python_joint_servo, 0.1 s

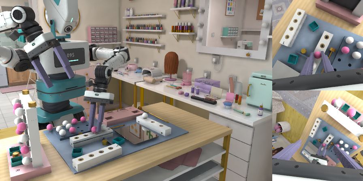R joints 143 60 -122 95 -63 78 -69, 506 -304 307, 36 25 -90, -91 -12 -40, 128. L joints 93 -4 -101 65 99 -60 -2, 516 -154 58, 13 -34 -93, -94 -34 -1, 28. Torso joints 364. Base. Camera 1273 -780 503, -61 74 -27, 77 64 1
right.servo_j([2.502, 1.053, -2.122, 1.661, -1.093, 1.368, -1.199])
right.gripper.move(0.128)
left.servo_j([1.632, -0.071, -1.771, 1.139, 1.723, -1.046, -0.037])
left.gripper.move(0.028)
torso.move(0.364)
base.move(0.000, 0.000, 0.000)

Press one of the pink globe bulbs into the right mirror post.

right.servo_j([2.504, 1.053, -2.121, 1.660, -1.092, 1.370, -1.199])
left.servo_j([1.648, -0.084, -1.790, 1.124, 1.757, -1.054, -0.046])
left.gripper.move(0.043)
